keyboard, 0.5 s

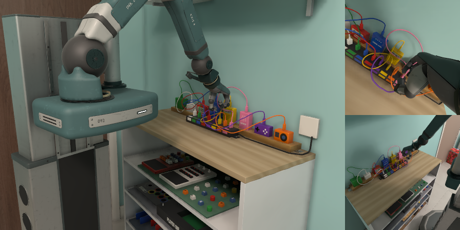R 188 273 1175, -2 99 15, 85 -6 53, 8, tips 18 30 107, 18 64 108, 6 44 74. Base. Camera 376, 0 24 97, 100 -1 0

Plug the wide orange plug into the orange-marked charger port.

> d9 f25 w41 i1 q1 j1 z3 thumb 0 -1 0 index 0 2 0
